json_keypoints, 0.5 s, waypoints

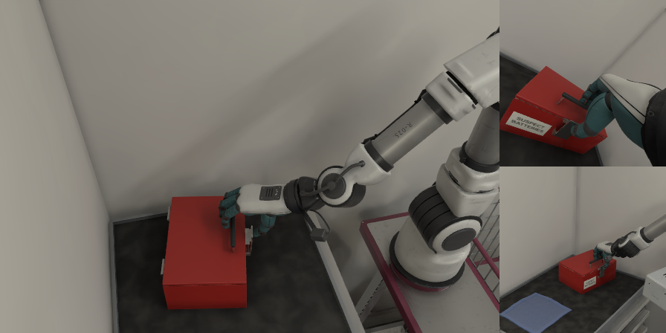R 717 -149 120, 32 -21 -92, 86 -34 38, 49, tips 15 12 125, 21 75 125, 4 76 125, -12 77 122. Camera 842 441 905, -17 -68 -71, -97 23 1
{"arm": {"points": [678.2, -123.2, 231.0, 687.3, -137.1, 107.4, 746.4, -160.1, 133.2], "thumb": [15.1, 11.7, 124.6], "index": [20.9, 74.8, 125.5], "middle": [4.2, 75.6, 125.4], "ring": [-12.3, 77.5, 121.9]}}

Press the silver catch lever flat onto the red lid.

{"arm": {"points": [678.8, -123.5, 231.2, 697.4, -141.1, 111.7, 737.5, -156.8, 129.3], "thumb": [19.0, 56.2, 111.2], "index": [19.9, 52.3, 119.5], "middle": [4.1, 64.0, 122.0], "ring": [-12.4, 70.2, 121.1]}}
